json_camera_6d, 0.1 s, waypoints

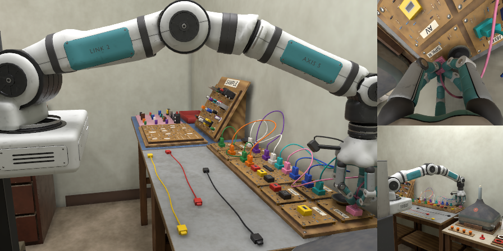R 383 169 699, 2 98 22, 97 -7 21, 8, tips 0 -10 144, 15 0 141, 6 12 141, -6 12 142, -15 0 141. Base. Camera 373, 0 -98 -22
{"arm": {"position": [0.383, 0.169, 0.699], "rotation": [-0.224, -0.210, 0.952, 0.974, -0.066, 0.215], "gripper": 0.008, "thumb": [0.000, -0.010, 0.144], "index": [0.015, 0.000, 0.141], "middle": [0.006, 0.012, 0.141], "ring": [-0.006, 0.012, 0.142], "little": [-0.015, 0.000, 0.141]}, "base": [0.000, 0.000, 0.000]}

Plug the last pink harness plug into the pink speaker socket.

{"arm": {"position": [0.383, 0.172, 0.699], "rotation": [-0.224, -0.211, 0.951, 0.974, -0.065, 0.215], "gripper": 0.018, "thumb": [0.000, 0.018, 0.120], "index": [-0.019, 0.006, 0.112], "middle": [-0.012, -0.017, 0.111], "ring": [0.012, -0.018, 0.111], "little": [0.019, 0.005, 0.112]}, "base": [0.000, 0.001, 0.000]}
